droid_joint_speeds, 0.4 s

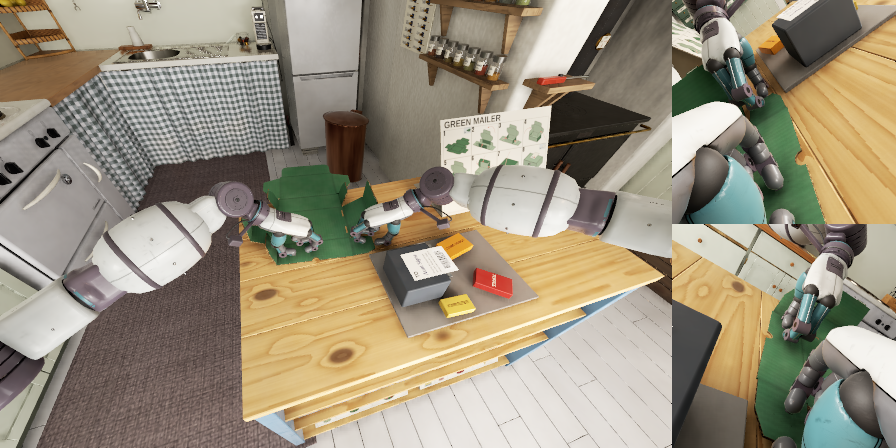R joints 92 63 -83 99 121 -44 -65, 671 -223 4, 4 23 -97, 20 95 23, 13, tips 24 35 133, 26 82 135, 8 54 93. L joints 83 34 -66 96 89 -61 -43, 683 -19 0, 1 -10 -99, 1 99 -10, 11, tips 24 -37 130, 26 -81 135, 9 -55 93. Torso joints 418. Base. Head -13 45. Camera 219 -18 573, 69 -16 -71, -22 -97 0

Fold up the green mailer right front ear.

[0.05, -0.02, 0.01, 0.06, -0.07, 0.00, 0.14, 0.98, 0.000, 0.000, 0.000, 0.000, 0.000, 0.000, 0.000, 0.000, 0.000, 0.00, 0.00, 0.00, 0.00, 0.00, 0.00, 0.00, 0.87, 0.000, 0.006, 0.006, 0.000, 0.000, 0.000, 0.000, 0.000, 0.000, 0.000, 0.000, 0.000, -0.002, 0.00, 0.00]
